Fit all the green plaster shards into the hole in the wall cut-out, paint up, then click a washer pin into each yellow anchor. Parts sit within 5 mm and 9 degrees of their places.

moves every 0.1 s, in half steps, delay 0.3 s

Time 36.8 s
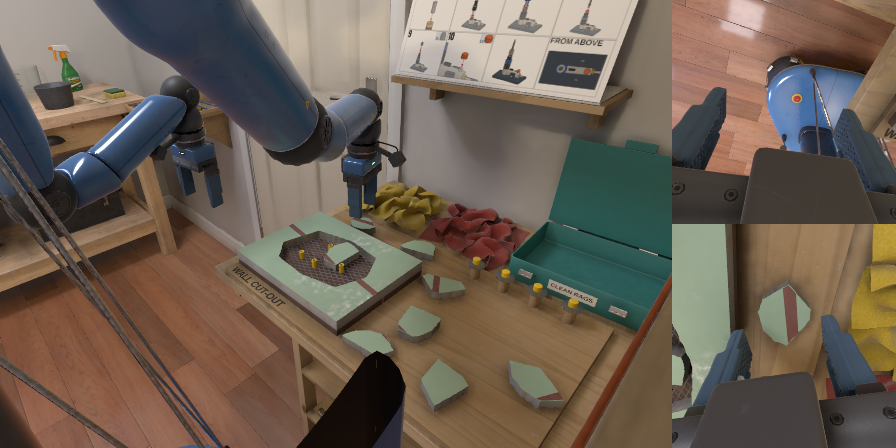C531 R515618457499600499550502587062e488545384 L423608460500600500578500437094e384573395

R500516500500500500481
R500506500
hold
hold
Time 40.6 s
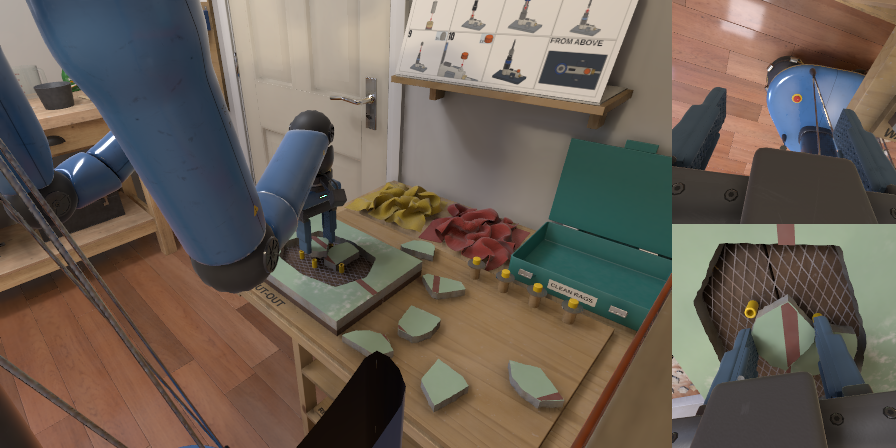C531 R490618424498600499576502565050e471569347 L423608460500600500578500437094e384573395

R500502500
R500504500
R500506500
hold
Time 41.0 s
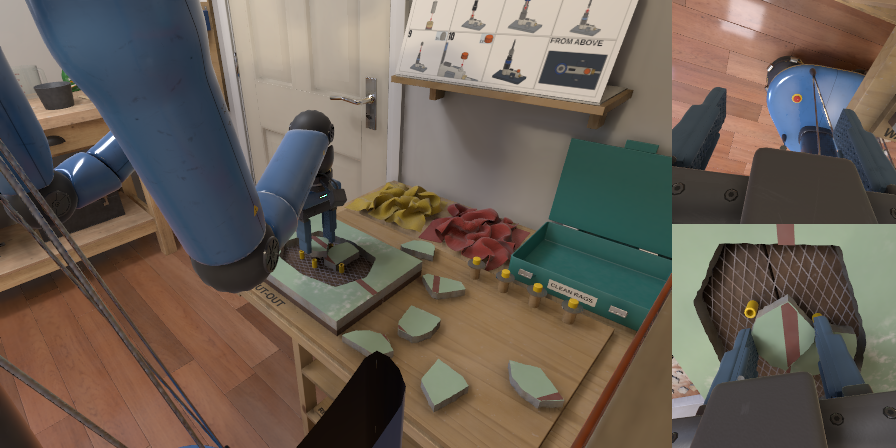C531 R490618424499600499576502565050e471569347 L423608460500600500578500437094e384573395

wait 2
R502506499
R500506497
R499504498
hold
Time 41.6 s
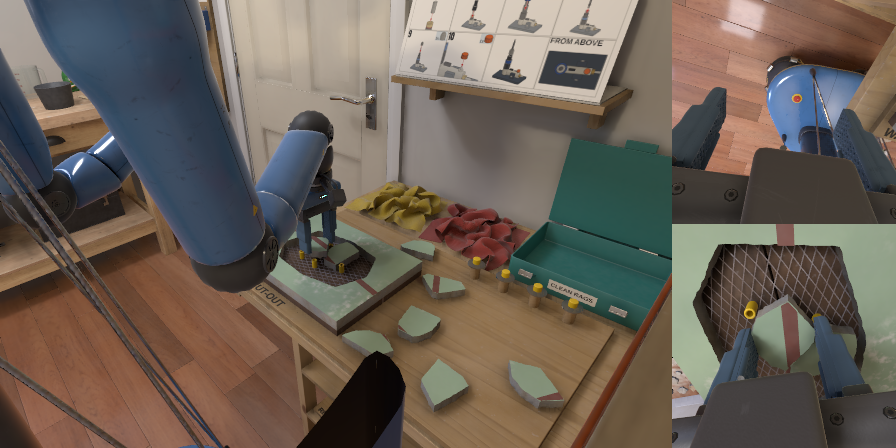C531 R490618424499600499576501565050e471569347 L423608460500600500578500437094e384573395

R498506501
R500506500
R501504502
R500504500
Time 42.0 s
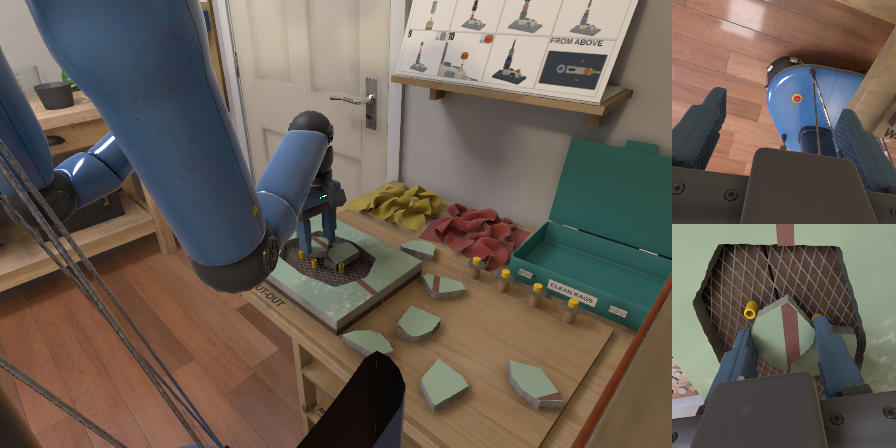C531 R490618424499600499576501565050e471569347 L423608460500600500578500437094e384573395

hold
R499506498
R499506498500502500500
hold
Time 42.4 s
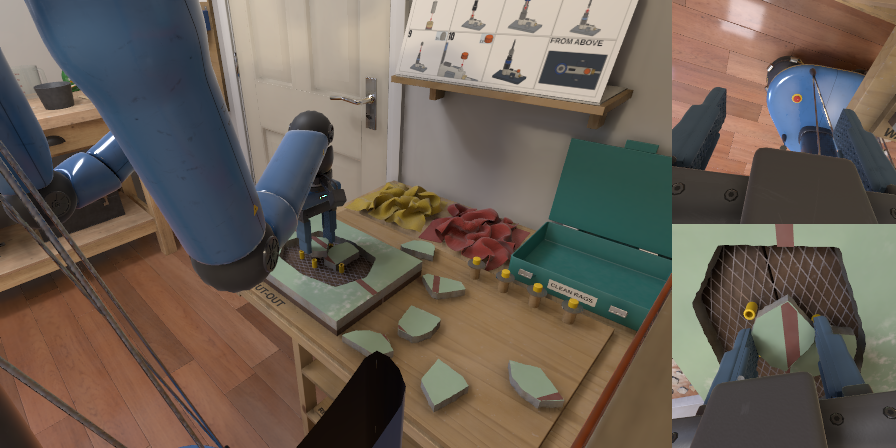C531 R490618424499600499576501565050e471569348 L423608460500600500578500437094e384573395

R502506499
R502506496
R504506495
hold
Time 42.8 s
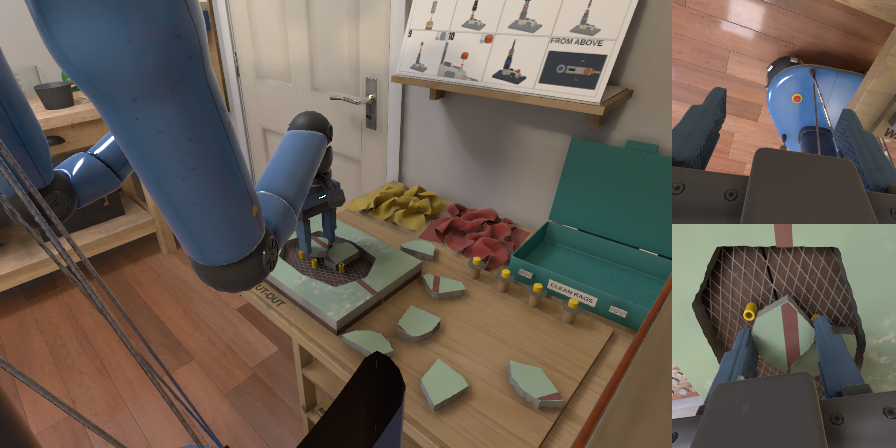C531 R490618424500600499577501564050e471569347 L423608460500600500578500437094e384573395

R502506493498500501500
R501506492
R499506491
hold
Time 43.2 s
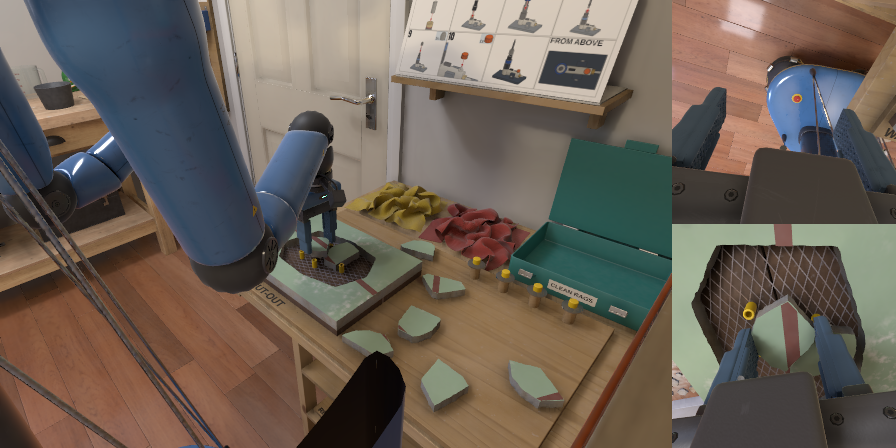C531 R490618424499600500577501564050e471569347 L423608460500600500578500437094e384573395

R495506496
R493506498
R493506498
R496506501
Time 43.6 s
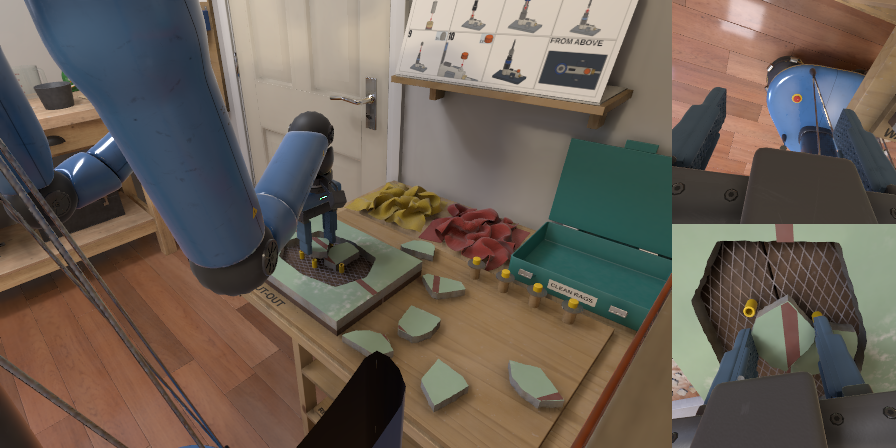C531 R490618423499600500577501564050e471569346 L423608460500600500578500437094e384573395

R498506497
hold
R499504496
hold
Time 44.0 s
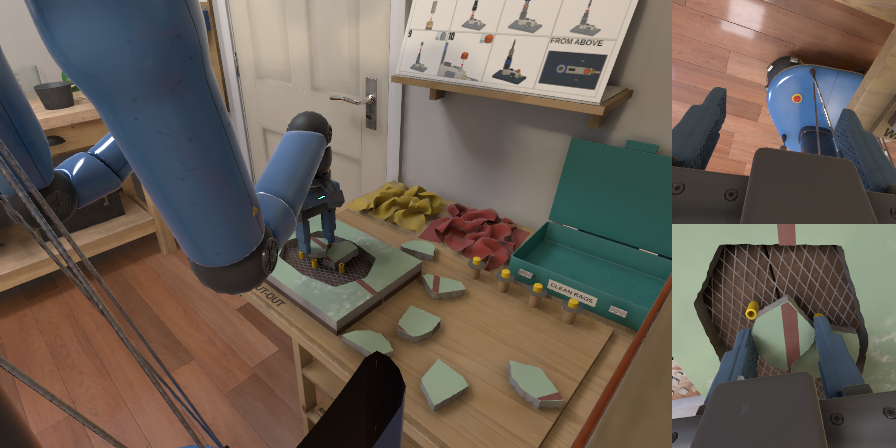C531 R489619424500600499577501564050e471569347 L423608460500600500578500437094e384573395

R498506497
R499506498
R498506501
R498506504
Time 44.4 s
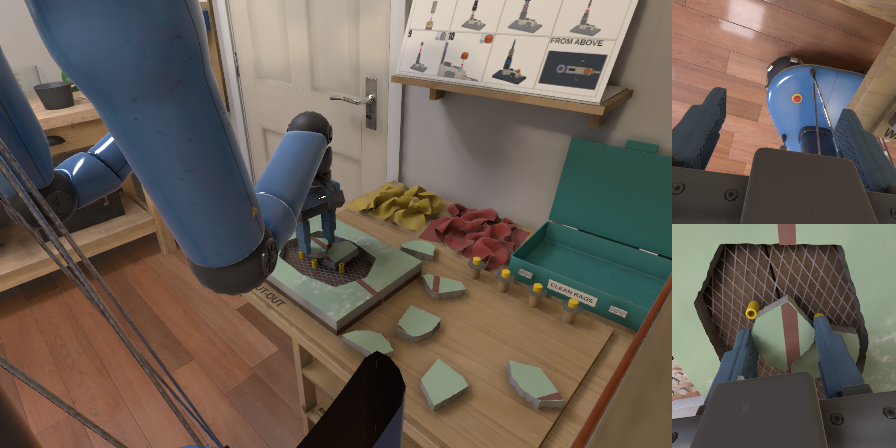C531 R489619424499600500577501564050e471569347 L423608460500600500578500437094e384573395

R499506506
R501506504
R502504499
R500506497
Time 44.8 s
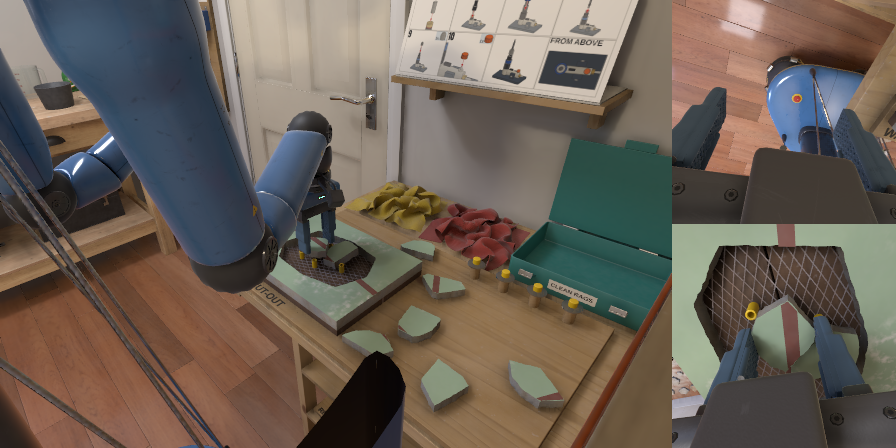C531 R489619424499600499577501564050e471569347 L423608460500600500578500437094e384573395

hold
hold
hold
hold
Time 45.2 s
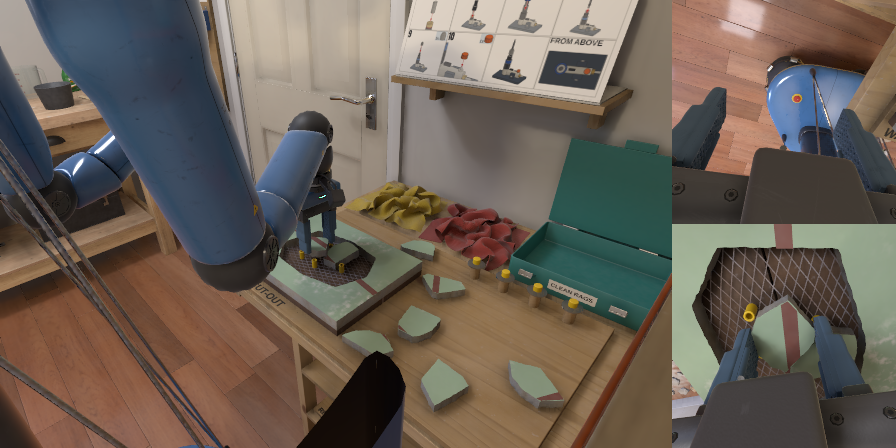C531 R490619424499600499577501564050e471569348 L423608460500600500578500437094e384573395

R502506499
R504506499
hold
hold
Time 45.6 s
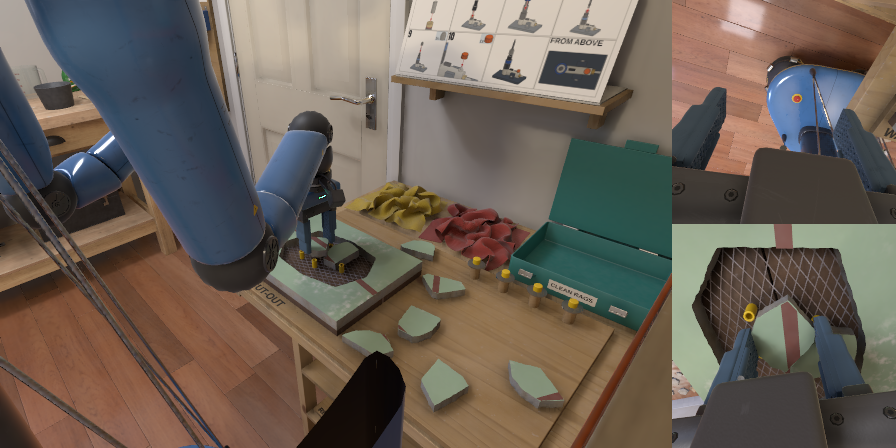C531 R490619424499600499577501564050e471569348 L423608460500600500578500437094e384573395

R505506496
hold
R505506496498502501500
R505506494
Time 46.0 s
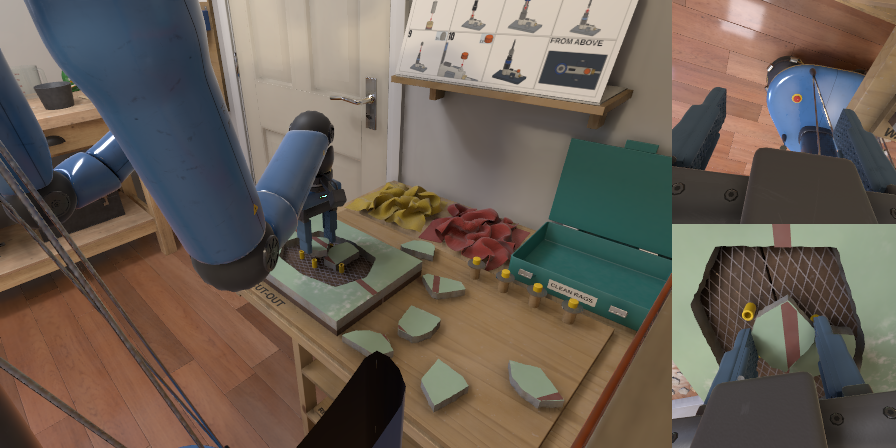C531 R490619424499600499577501564050e471569348 L423608460500600500578500437094e384573395

R506506491
R503506490
R501506492
R500506493
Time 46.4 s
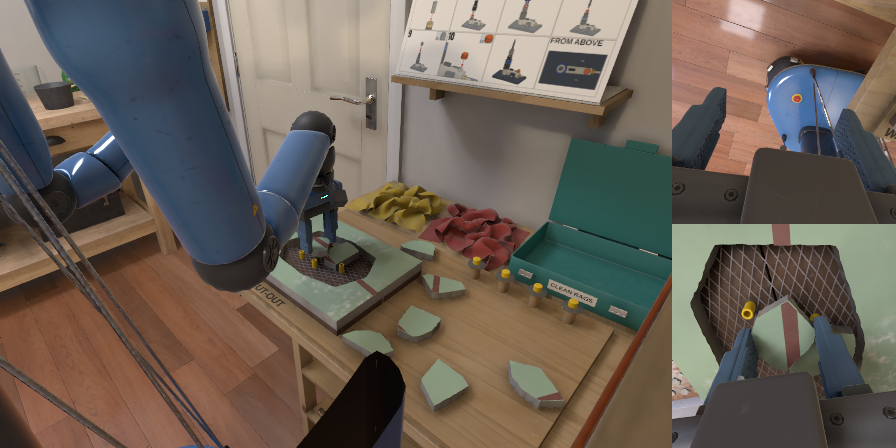C531 R490618424498600499577502564050e471569348 L423608460500600500578500437094e384573395

R495506494
R494506495
R494506495498500501500
R492506496
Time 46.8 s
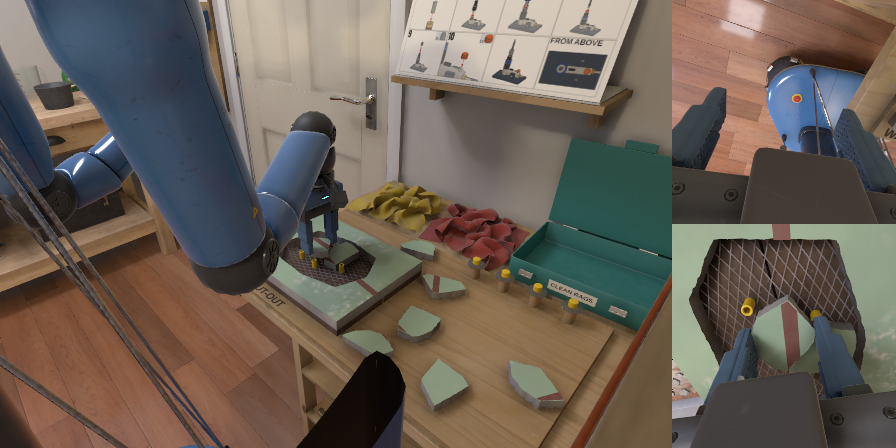C531 R491618423499600500577501564050e471569347 L423608460500600500578500437094e384573395

hold
R494506499
R493506500
R496506501
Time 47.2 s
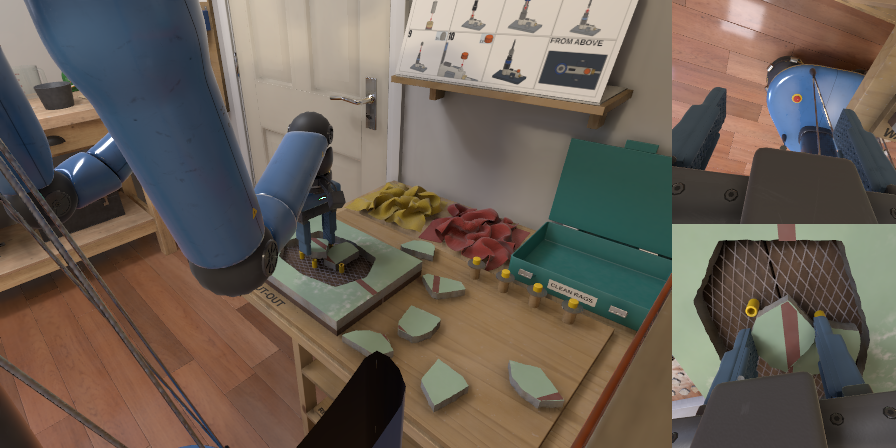C531 R490619423499600500577501564050e471570346 L423608460500600500578500437094e384573395

R499506498
hold
hold
hold
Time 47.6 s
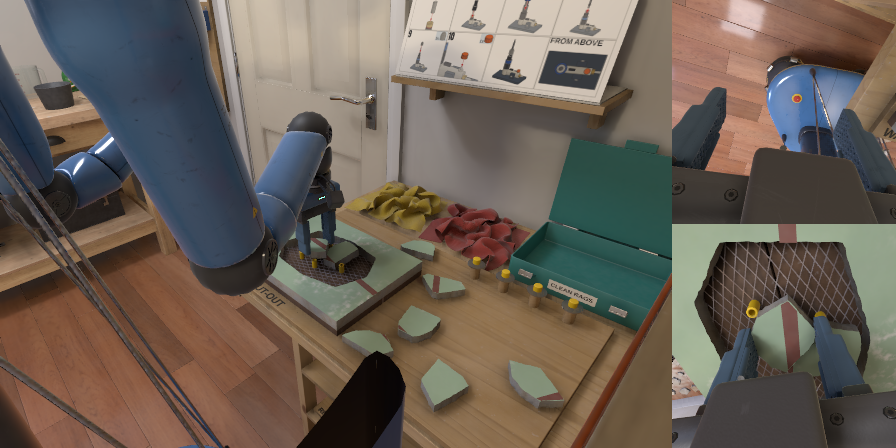C531 R489619423499600499577501564050e471569347 L423608460500600500578500437094e384573395

R499504498
R497504500
R494506502
R495506504
R495506506
R494504502
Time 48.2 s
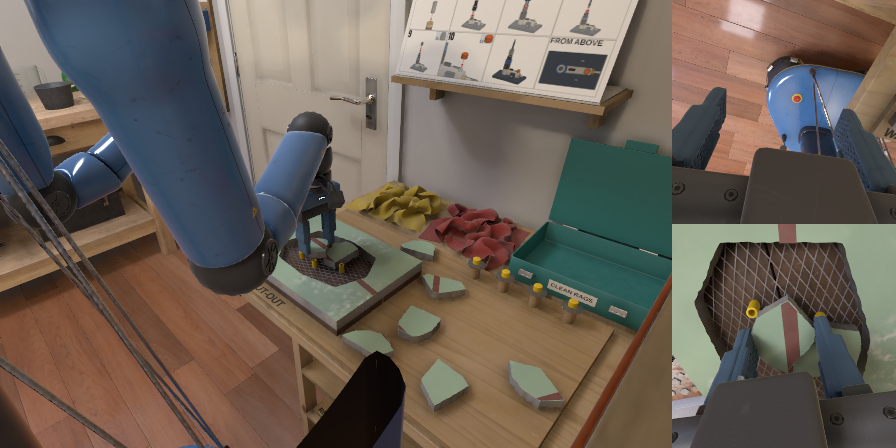C531 R489619423499600499577501564050e471569347 L423608460500600500578500437094e384573395

R498504497
hold
R498504497
R498506497
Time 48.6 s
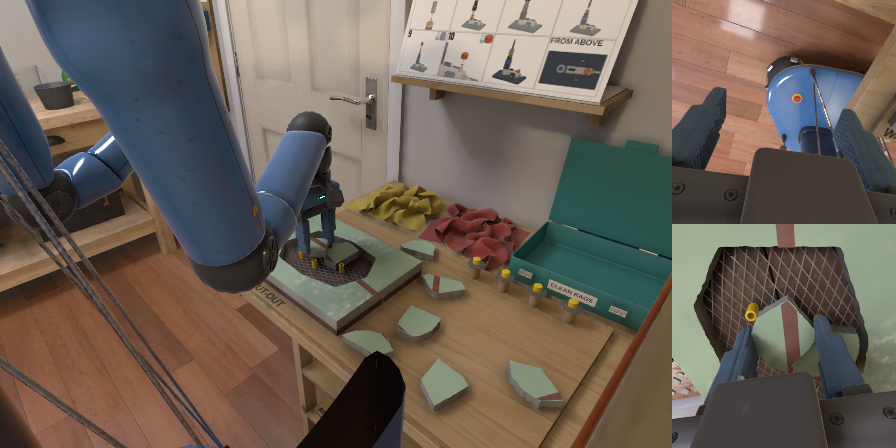C531 R489619424500600499577501564050e471569347 L423608460500600500578500437094e384573395

hold
R498508497
R500508497
R500506497
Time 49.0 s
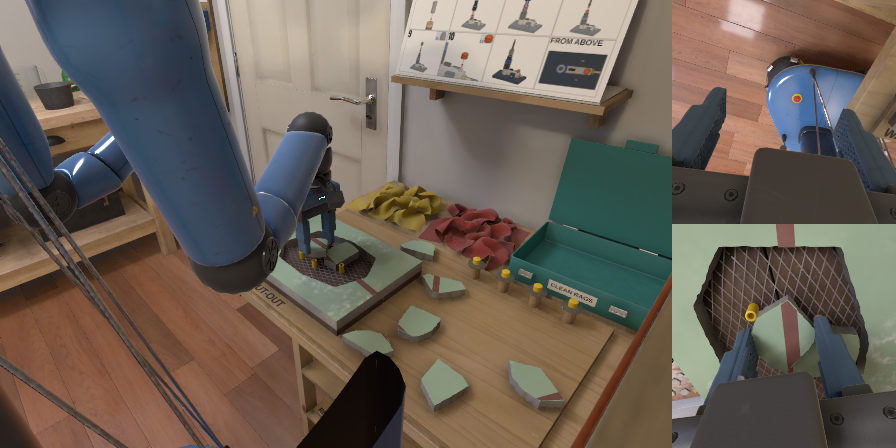C531 R489619424499600499577501564050e471569347 L423608460500600500578500437094e384573395

R499506498
hold
R498506501
R498506504
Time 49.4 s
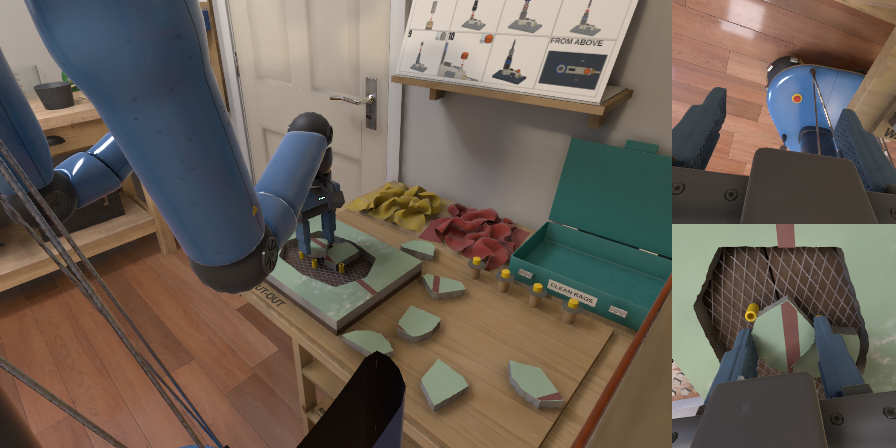C531 R489619424499600499577501564050e471569347 L423608460500600500578500437094e384573395

hold
R501504502
R501502502
hold
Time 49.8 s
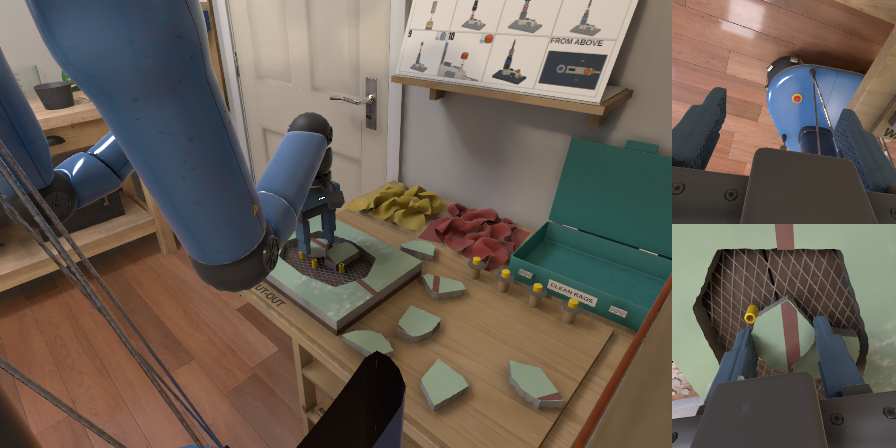C531 R489619424499600499577502564050e471569348 L423608460500600500578500437094e384573395

R500502500
R500504500
R500506500
R500506500
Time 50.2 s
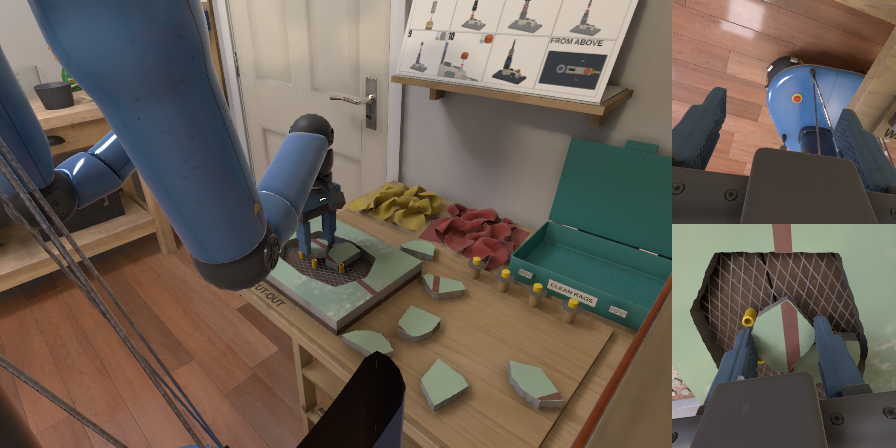C531 R489620425498600499577502564050e471569348 L423608460500600500578500437094e384573395

R500506500
R500506500
R499508498
hold
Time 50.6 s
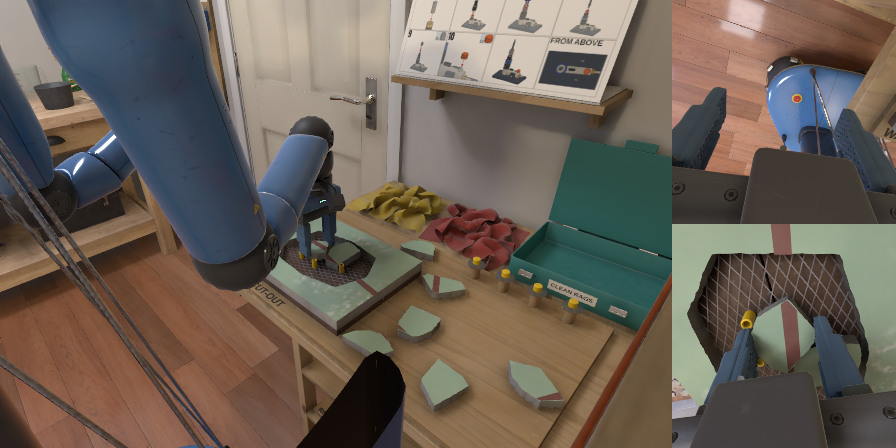C531 R490621425499600499577501564050e471569348 L423608460500600500578500437094e384573395

R499506498500500500500
R499506498499500498500
hold
R502506499499500498500
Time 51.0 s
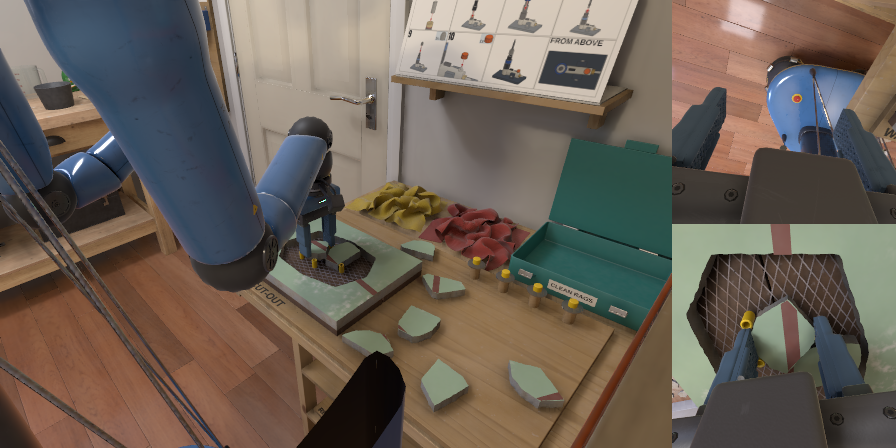C531 R490621425500600500577500564050e471569348 L423608460500600500578500437094e384573395

R500500500500500500500
hold
hold
hold
hold
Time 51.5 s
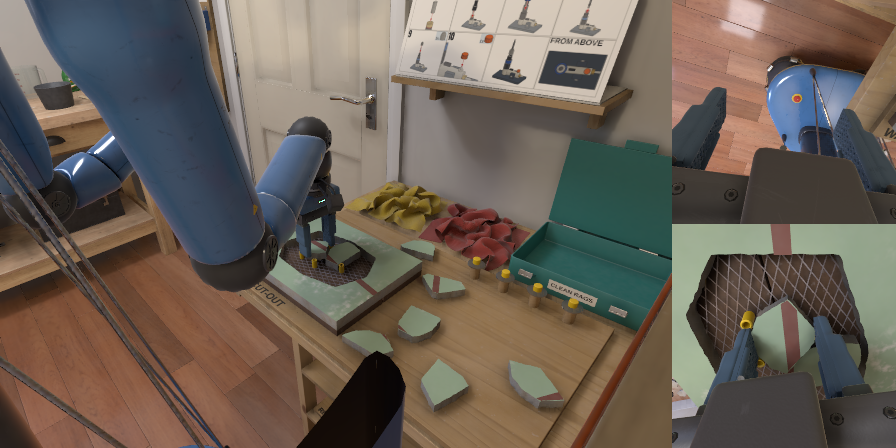C531 R490621425500600499577500564050e471569348 L423608460500600500578500437094e384573395

R500500500500500500510
R500500500500500500507
hold
hold
R500496500
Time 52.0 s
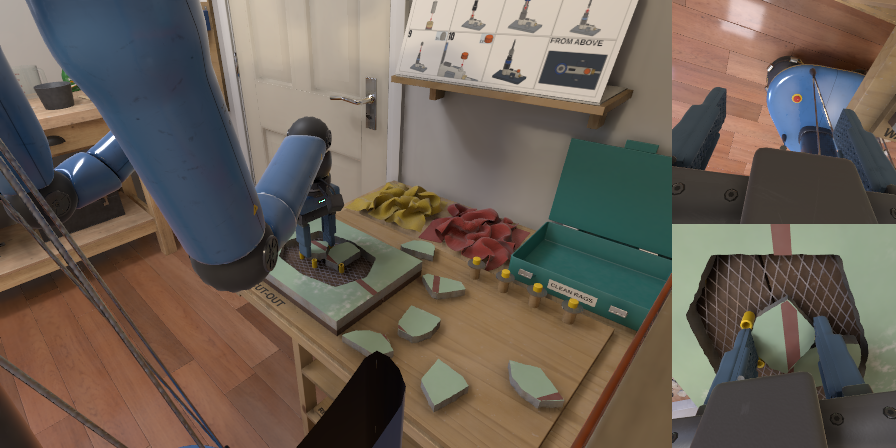C531 R490621425500600500577500564052e471569348 L423608460500600500578500437094e384573395

R502488499
R508482497
R523478488500496500500
R545480480500490500500
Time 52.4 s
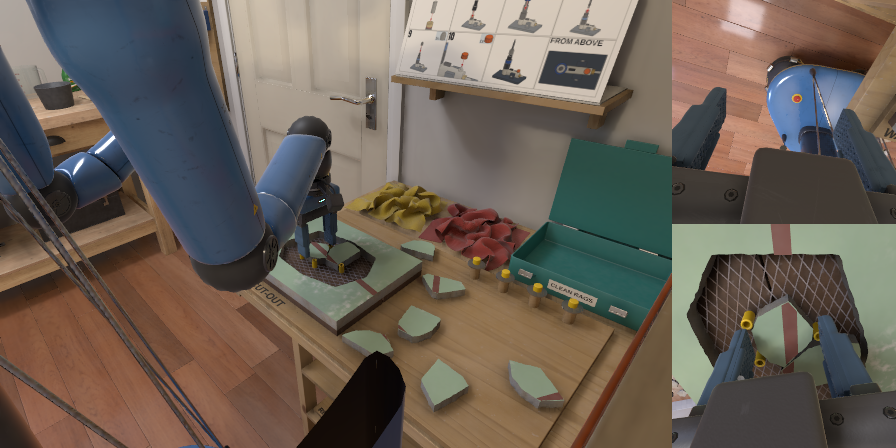C531 R490621425500600499577500564057e471569348 L423608460500600500578500437094e384573395

R571490468500486500500
R591498458500482500500
R599500453500480500500
R603500452500480500500
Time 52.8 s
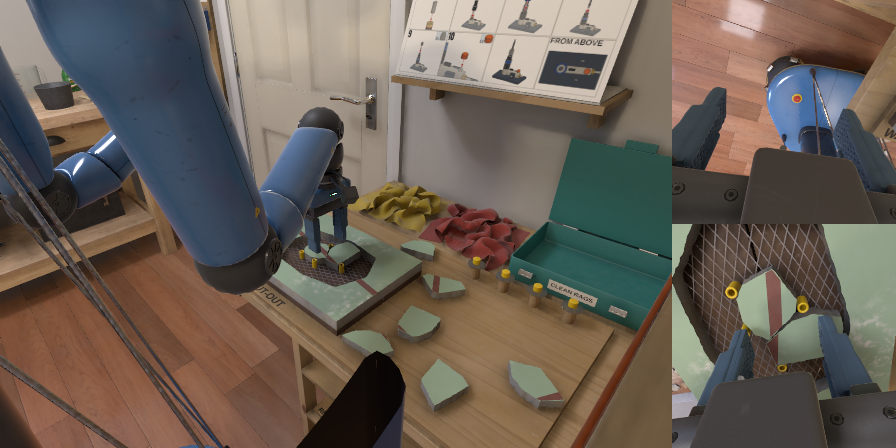C531 R497616422500600500574500567057e472569347 L423608460500600500578500437094e384573395

R603500452499480498500
R603498452499480498500
R603498452499482498500
R597502456500482497500
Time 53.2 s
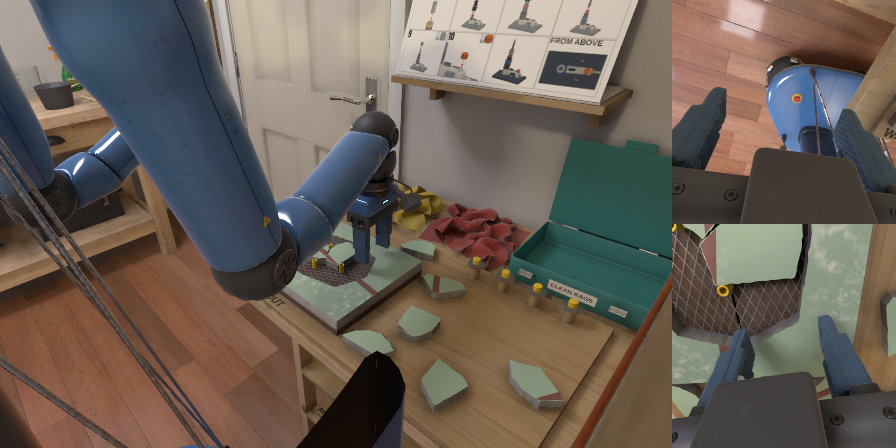C531 R520616411499600500563500578057e477569344 L423608460500600500578500437094e384573395

R580508464500484497500
R557514473500490500500
R531516485500494500500
R512514496
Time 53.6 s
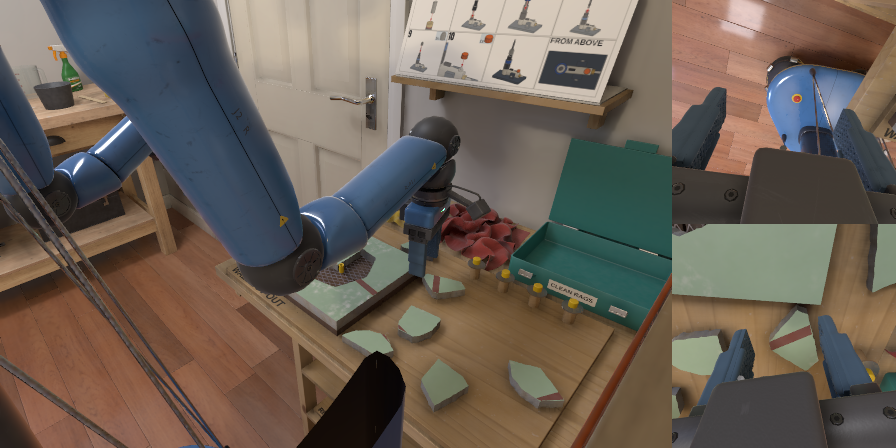C531 R541617401500600500551500586057e485568344 L423608460500600500578500437094e384573395

R502508499
hold
hold
R500506500500498500503
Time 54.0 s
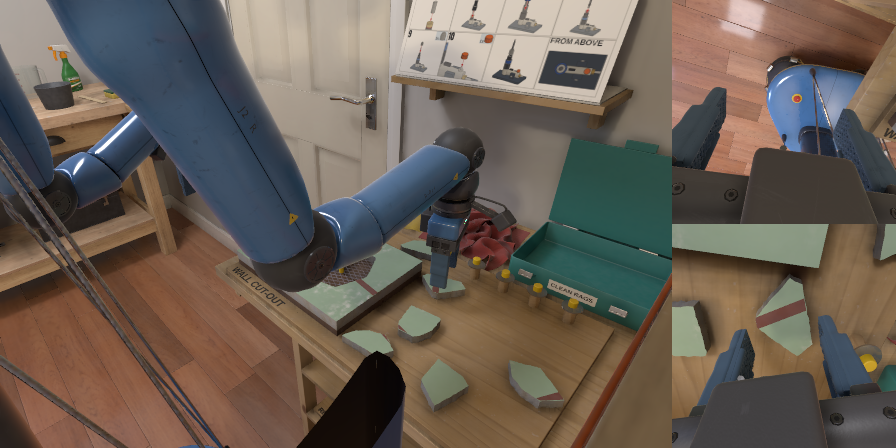C531 R548620398500600500548500588057e488567344 L423608460500600500578500437094e384573395

R499512498500496500500
R499520498500496500500
R499526498500496500500
R500522500
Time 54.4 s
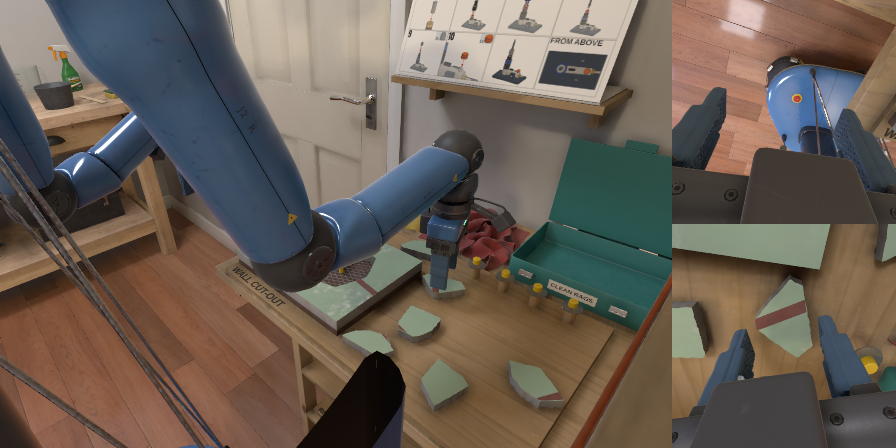C531 R548621398500600500547500589057e488567344 L423608460500600500578500437094e384573395

R500516500500500500481
R500508500
hold
hold
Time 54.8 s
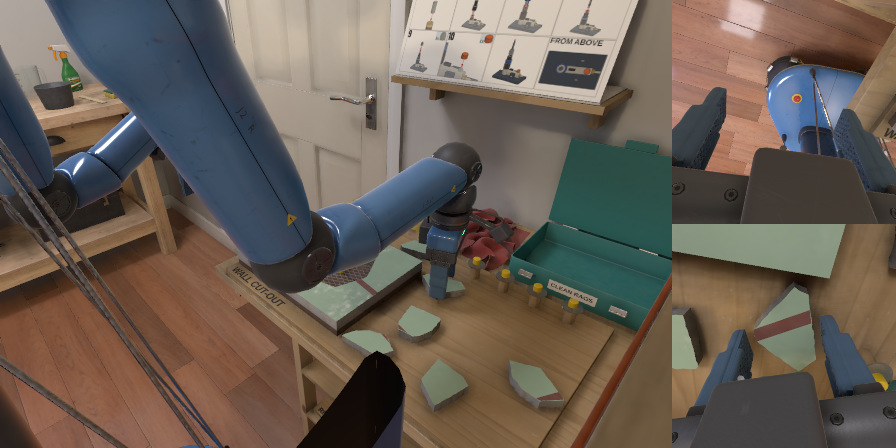C531 R547626398500600500545500590060e488567344 L423608460500600500578500437094e384573395

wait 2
R500498500
R500488500500500500490
R500474500
R499454498
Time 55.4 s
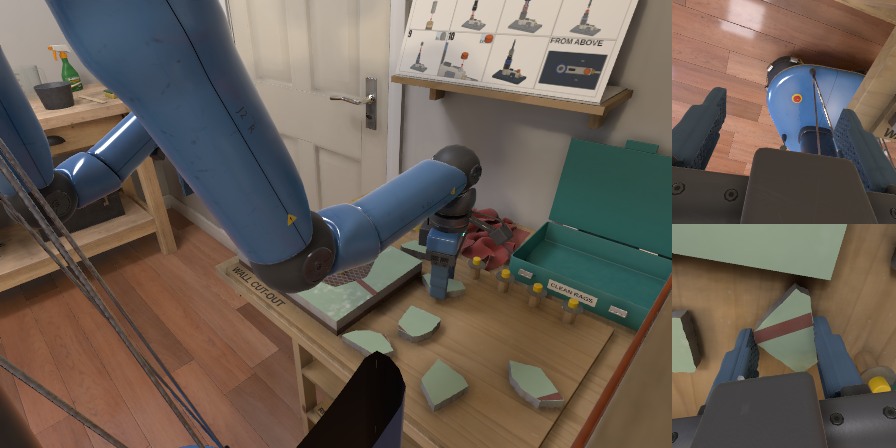C531 R547627398500600500545500589049e488567344 L423608460500600500578500437094e384573395

R497440500500504500500
R488450501500516500500
R478468504500530500500
R466484505500548500500
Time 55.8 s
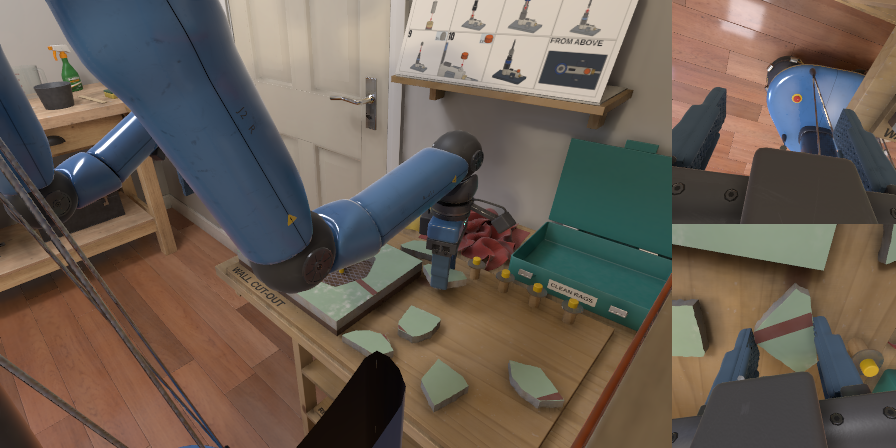C531 R547619398500600500545500589049e488567344 L423608460500600500578500437094e384573395

R456494505500562500500
R454500504498568501500
R452500505498572501500
R449498505500572500500
